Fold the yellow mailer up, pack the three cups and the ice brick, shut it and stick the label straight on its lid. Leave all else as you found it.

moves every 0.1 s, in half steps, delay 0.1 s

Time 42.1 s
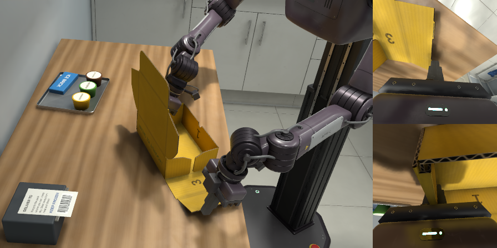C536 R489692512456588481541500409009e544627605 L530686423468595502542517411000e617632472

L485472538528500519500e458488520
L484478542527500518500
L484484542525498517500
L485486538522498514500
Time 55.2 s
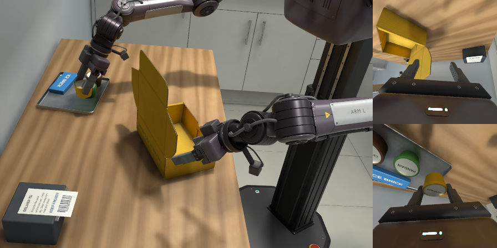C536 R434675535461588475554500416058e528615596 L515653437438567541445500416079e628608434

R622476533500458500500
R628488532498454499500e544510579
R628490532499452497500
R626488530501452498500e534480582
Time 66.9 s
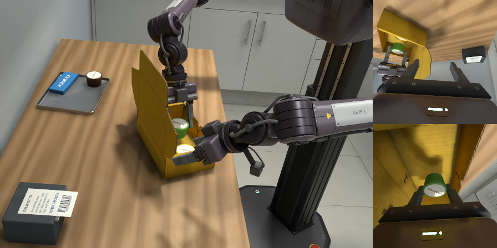C536 R513681490517592463591500541057e520606586 L515653436438567541445500416079e628608434

R501548506
R501530503
R501514503
hold
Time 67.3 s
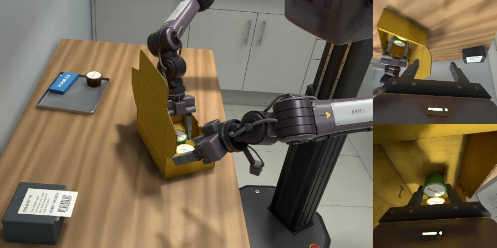C536 R513688490517591463591500541057e522608585 L515653436438567541445500416079e628608434

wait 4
R501498503
hold
hold
R501498503500498500514
hold
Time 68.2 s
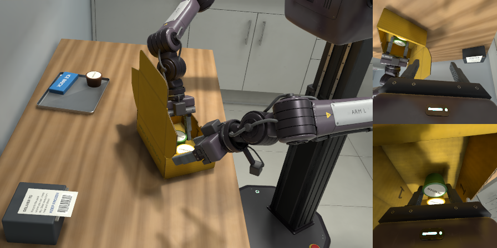C536 R513688490517591463591500541057e522608586 L515653436438567541445500416079e628608434

hold
hold
hold
hold
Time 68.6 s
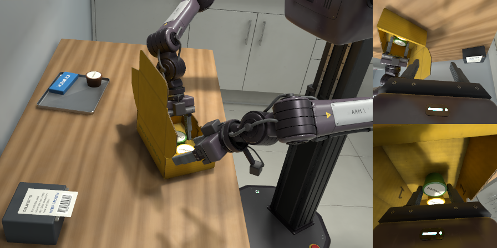C536 R513688490517591463591500541071e522608585 L515653436438567541445500416079e628608434

R501494503
R499458504
R497418512500502500500
R484410542500508500500
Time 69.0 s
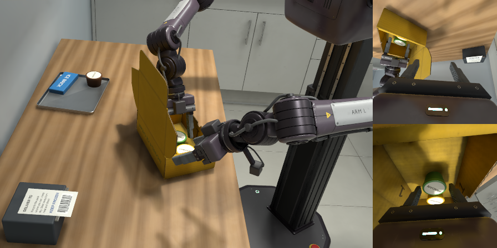C536 R512682490517591463591500541071e520605588 L515653436438567541445500416079e628608434

R469424576500516500503
R457454601498530499500
R453484615498542499500
R450500620500548500500e521474610
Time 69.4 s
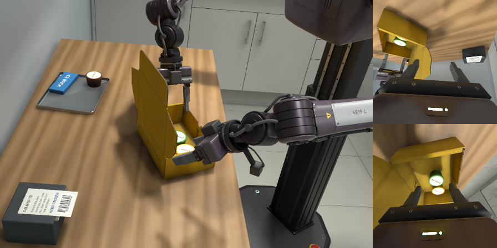C536 R505669507510591460597500525072e521601609 L515653436438567541445500416079e628608434

R448502619500548500500
R449502617500548500500
R447504616500548500500
R438506608500548500500
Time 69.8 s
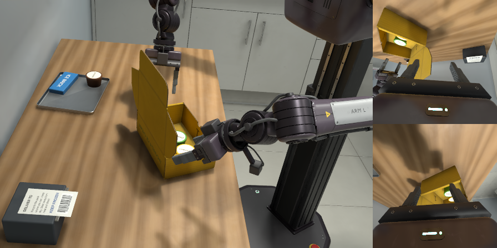C536 R493669534495591459599500488074e528592631 L515653437438567541445500416079e628608434

R425508599500546500500
R409510586500546500500
R399512573500548500500
R395516565500548500500
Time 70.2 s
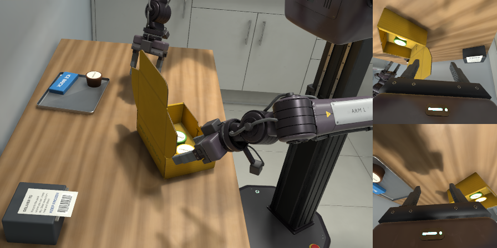C536 R475672554481591464589500454074e531587637 L515653437438567541445500416079e628608434

R392516558500548500500
R396514556502546501500
R400512554502544501500
R410512549502532501500e475516455
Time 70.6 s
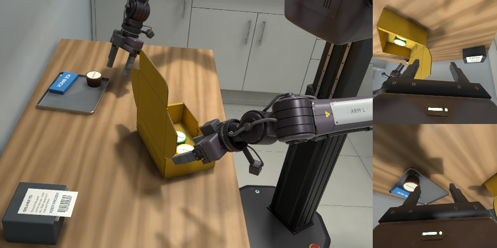C536 R451675568470591473567500426074e528592631 L515653437438567541445500416079e628608434

R425510541502518501500
R456502524
R487498506
R502496501
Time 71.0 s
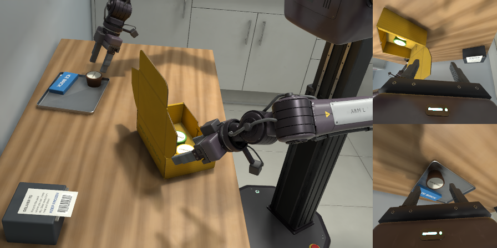C536 R438678575467592477557500418074e525593625 L514653437438567540445500416079e628608434

hold
hold
hold
R504498498
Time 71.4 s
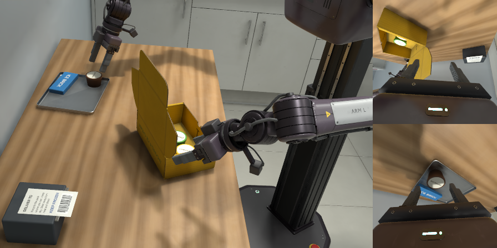C536 R438677575467592477557500418074e525593626 L515653437438567540445500416079e628608434

R503498495
hold
hold
hold
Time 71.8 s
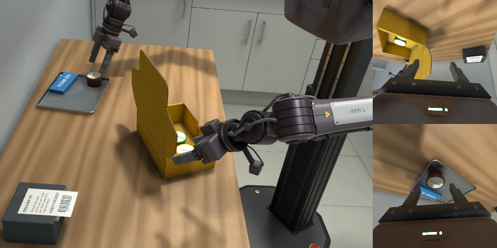C536 R438678574467592477557500418074e525593625 L515653437438567541445500416079e628608434

R492534490
R482566481499500502481
R486556481
R494524491
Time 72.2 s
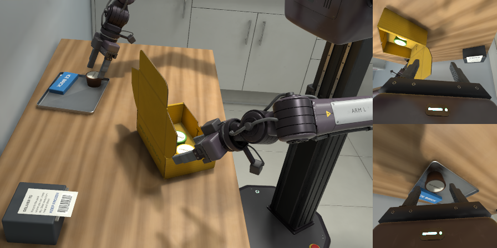C536 R435687572467591477557500418074e523598617 L515653437438567540445500416079e628608434

R501504498
hold
hold
hold
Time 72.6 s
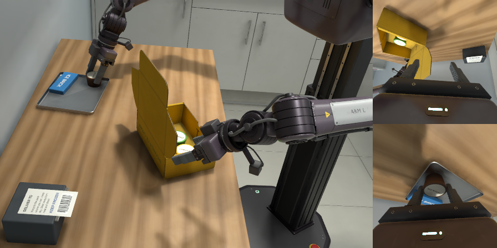C536 R434688572466591477557500418057e523598617 L515653437438567540445500416079e628608434

hold
hold
hold
hold
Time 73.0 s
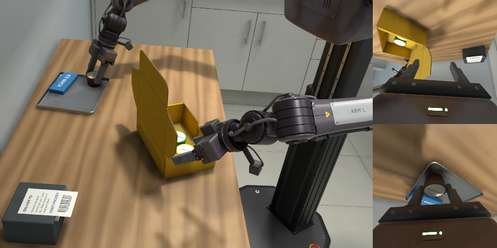C536 R434689571466591477557500418057e523599617 L515653437438567541445500416079e628608434

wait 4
R504496501
hold
hold
hold
R506450499
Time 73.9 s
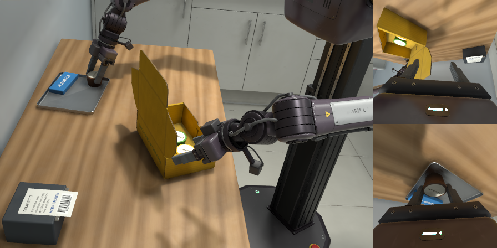C536 R434688572466591477557500418057e523598617 L515653437438567541445500416079e628608434

R516408494500498500500
R549404480500480500500
R589430463500458500500
R613458452500446500500
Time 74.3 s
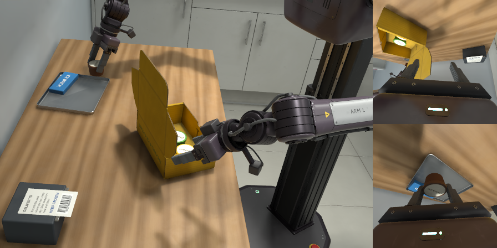C536 R441672568469591473566500425057e526591628 L515653437438567541445500416079e628608434

R623478447500442500500
R626488444500442500500e513478528
R626488444498442499500
R623488437499442497500
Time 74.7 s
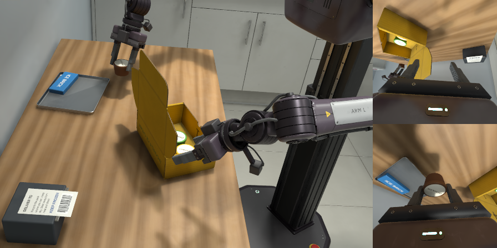C536 R464668558480591464589501454057e529587635 L515653437438567541445500416079e628608434

R617488428501440498500
R598488409500442500500
R577490390498442499500
R562492380498442499500
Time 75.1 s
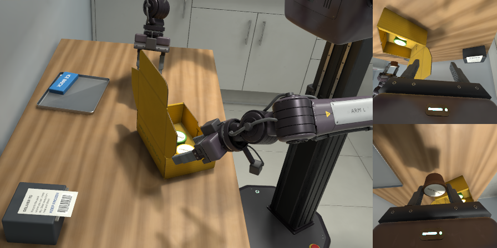C536 R488666542498591460600500496057e528589633 L515653437438567541445500416079e628608434

R554494378500444500500
R555502380500456500500
R550514392500472500500
R536546428500486500500
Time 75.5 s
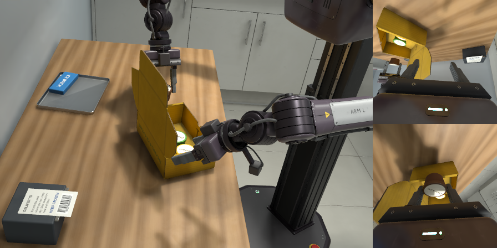C536 R502666512516591462593499538057e518599604 L515653436438567541445500416079e628608434

R519572464
R508580491
R502570501
R499554504
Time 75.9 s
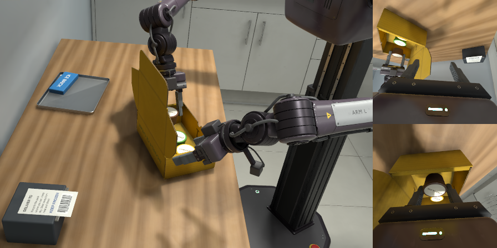C536 R505681505518591463591499541057e521605598 L515653436438567541445500416079e628608434

R502540504
R501520503
R502504501
hold
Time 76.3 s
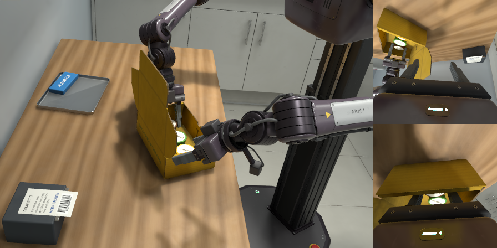C536 R505688505517591463591499541057e522607597 L515653436438567541445500416079e628608434

hold
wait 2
R501498503
R499498504
hold
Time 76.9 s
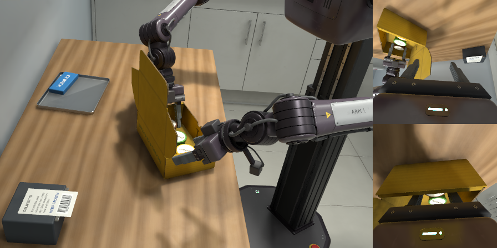C536 R505688505517591463591500541057e522607597 L515653436438567541445500416079e628608434

hold
hold
R502500501500500500514
hold
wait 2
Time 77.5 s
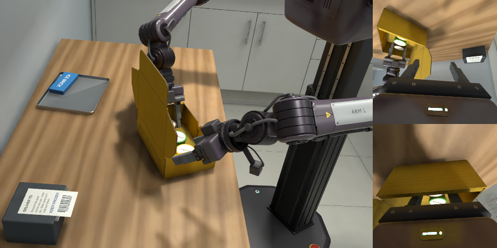C536 R505689505517591463591499541057e522607597 L515653437438567541445500416079e628608434

hold
hold
R502472504e492486502
R499428509e484470513
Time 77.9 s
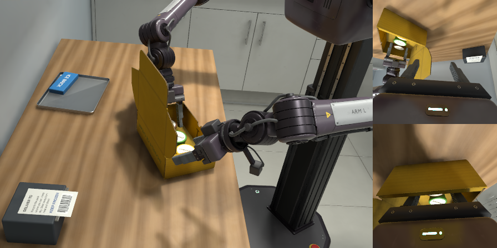C536 R505688505517591463591499541071e521606598 L515653437438567541445500416079e628608434

R488404528499506502500
R476410558498516503500
R463432586495530504478
R456460600492546504500
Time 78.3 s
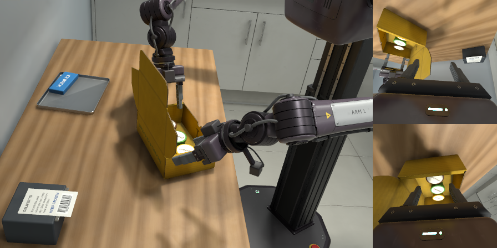C536 R502671511514591461593501536071e520600607 L515653436438567541445500416079e628608434

R453480603491556506500
R452488602490558508500
R444488595490558508500
R434484586490558508500
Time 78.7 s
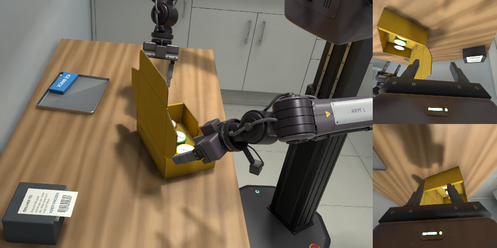C536 R490665536489588454599508492049e530588636 L515653437438567541445500416079e628608434

R421482572490558508500
R408480556490556508500
R399480541490558508500
R395480532490558508500
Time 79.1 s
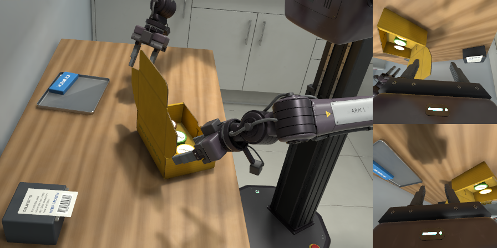C536 R474662549468584456588510454049e534582642 L515653437438567541445500416079e628608434

R396478527492558509500
R394476526492558509500e477528466
R395478524490558508500
R395476524490558508500
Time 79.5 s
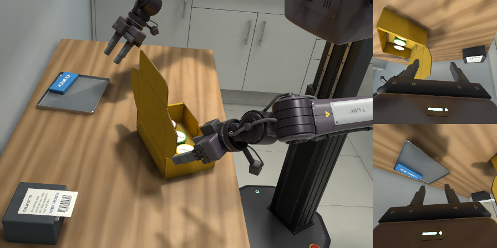C536 R447657557444578472555510417049e530588636 L515653437438567541445500416079e628608434

R396478527493558507500
R394478526493558507500
R395478524492556509500
R398476524492556509500
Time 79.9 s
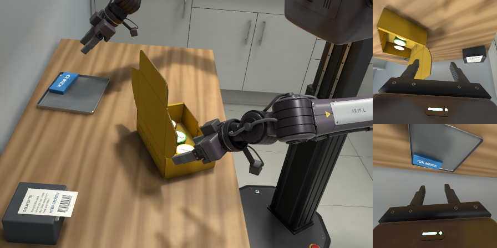C536 R423652563433574495513505401049e523595621 L515653437438567540445500416079e628608434

R409478522493548507500
R421482518495532504500
R445486514498518503500
R477490506
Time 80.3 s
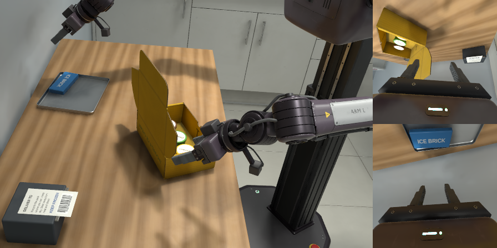C536 R403649568431571512482500402049e517595605 L515653437438567540445500416079e628608434

hold
hold
hold
hold
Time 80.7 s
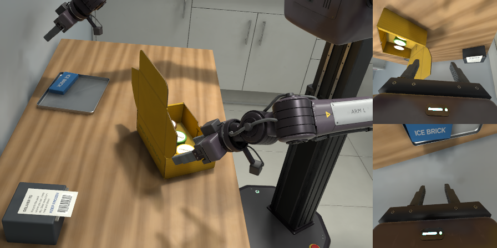C536 R402648568431571513481500402049e517595605 L515653437438567540445500416079e628608434

hold
R505498496
hold
hold
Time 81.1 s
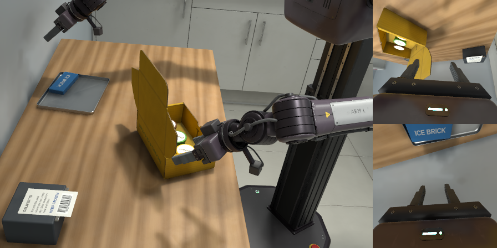C536 R402648568431571513481500402049e517595604 L515653437438567541445500416079e628608434

hold
R504500501 L504502501
R504510501e496508488 L503512499e493510500
R503524499e496522488 L503524499e491524499
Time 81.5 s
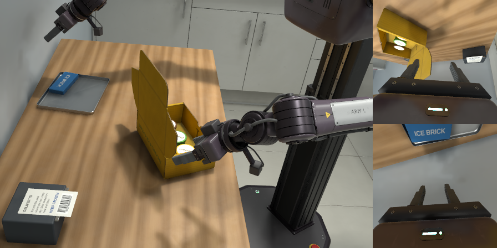C536 R402649568430571513481500402049e517595604 L515653437438567541445500416079e628608434

R502536501e496536488 L502536501e492536502
R503546499e497540486 L502546501e492540502
R504548501e499542487 L503550502e492542502
R504540501e498540489 L504544501e492540502
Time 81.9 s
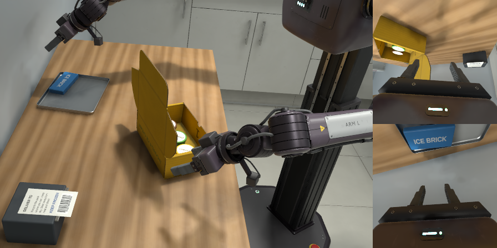C536 R402660567431571513481500402049e516605604 L515664437438567541445500416079e628618434

R504536501e498540489 L504538501e492538502
R504534501e498538489 L504534501e493536500
R504534501e498538489 L503534499e491536499
R504534501e497538491 L503536499e491538499
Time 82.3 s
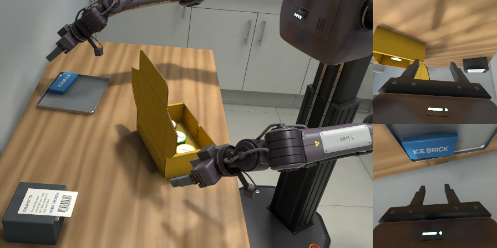C536 R402668567431571513481500402049e516613604 L515672437438567541445500416079e628627434

R504540501e498540489 L502542501e492540502
R504538501e498538489 L502538501e492538502
R504536501e498538489 L503536502e493536500
R502534501e498538489 L504534501e493536500
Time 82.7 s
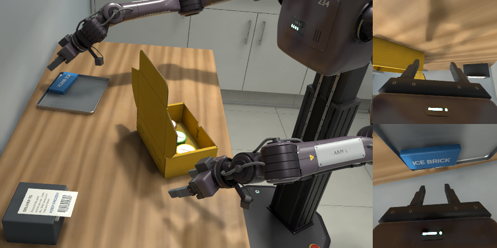C536 R402677568431571513481500402049e516622604 L515681437438567541445500416079e628635434

R503530499e497536491 L503530499e493536500
R504518501e496532492 L503522499e492532497
R504506501
hold
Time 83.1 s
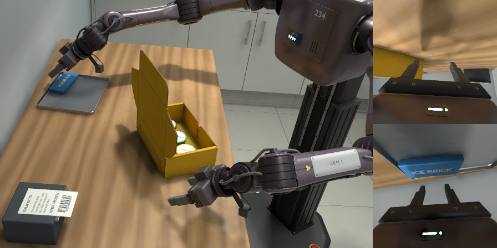C536 R402682567431571513481500402049e516629604 L515687437438567541445500416079e628642434

hold
hold
hold
R491510506
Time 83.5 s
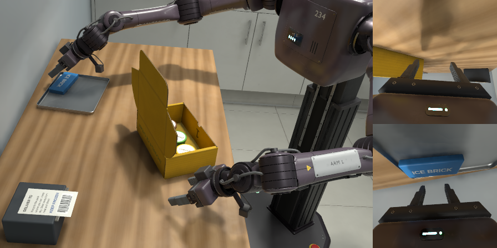C536 R402682567431571513481500402049e516628604 L515686437438567541445500416079e628642434

R482522510
R486532507
R495532504502502501500
R510520499
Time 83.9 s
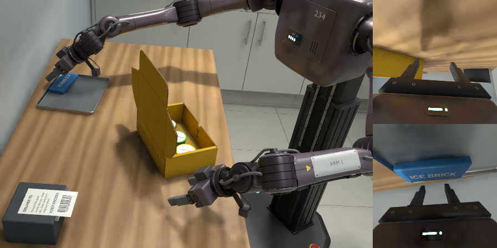C536 R398689569431571514480500402049e516629599 L515686437438567541445500416079e628642434

R524506497500500500500
R533504498
R538508496 L503498502
R546508492
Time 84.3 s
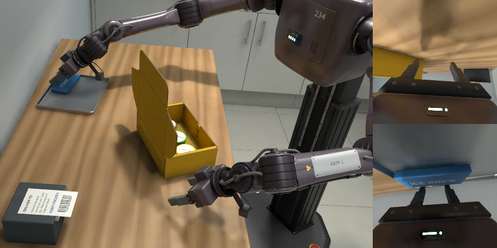C536 R404690568430570514480500402049e518631605 L515686437438567541445500416079e628642434

R552508491
R553506492
R554504490
R554502490
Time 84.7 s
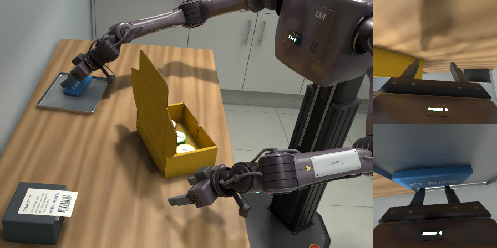C536 R415691566430570514480500402049e522634612 L515686437438567541445500416079e628642434

R553502492e510502521
R543500493
R532500495
R518500498
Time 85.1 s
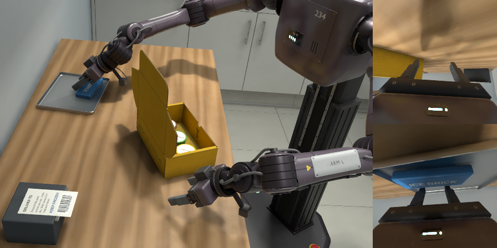C536 R423691564430570514480500402049e524634616 L515686437438567541445500416079e628642434

hold
hold
R496476502501486498500
R493454503503472495500
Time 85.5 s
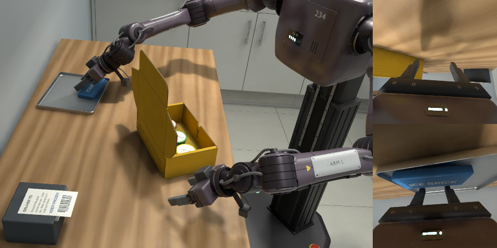C536 R424689564431571512484501401049e524634618 L515686437438567541445500416079e628642434

R498454503504460493500
R506472502506450492519
R512484503507446490500
R517488504507446490500
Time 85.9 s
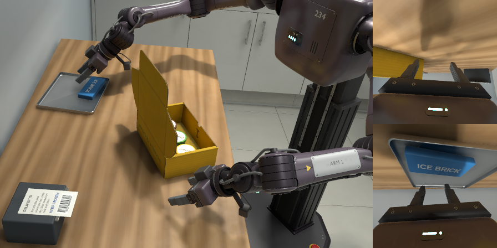C536 R424683564434574494514505401049e525629624 L515686437438567541445500416079e628642434

R519492503506446492500
R519496503506446492500
R521498504507446490500
R522498503507446490500
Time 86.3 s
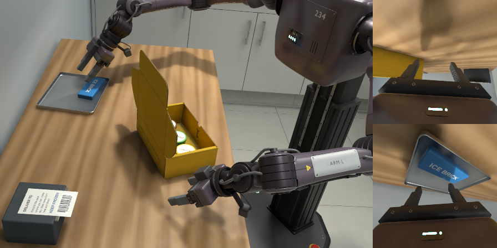C536 R428682565446580472553507416068e526624630 L515686437438567541445500416079e628642434

R522498503507448490500
R521498502507448490500
R521498502507446490500
R522498503507446490500
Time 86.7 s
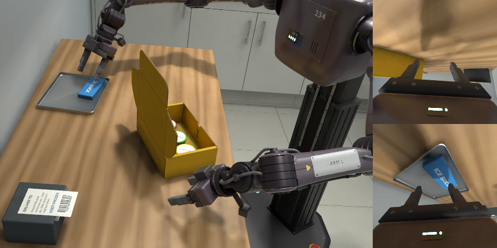C536 R432682566470585457586504448068e521620625 L515686437438567540445500416079e628642434

R522500503507446490500
R522498500506448492500e458460422
R514496500503468495500e471462445
Re489482473
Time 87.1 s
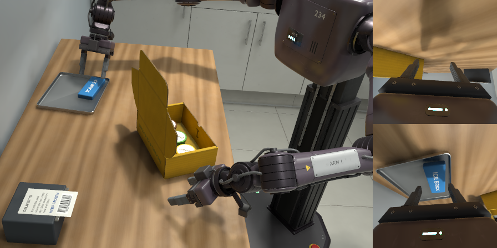C536 R435682566490588453598500479068e515615615 L515686437438567541445500416079e628642434

hold
R506498502
R505504496
R504526479
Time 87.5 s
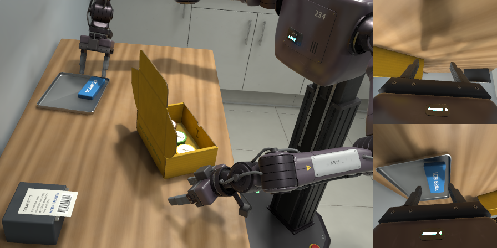C536 R435682566491588454598500481068e514613612 L515686437438567540445500416079e628642434

R506548466500500500482
R506542473
R504520486
R505504496
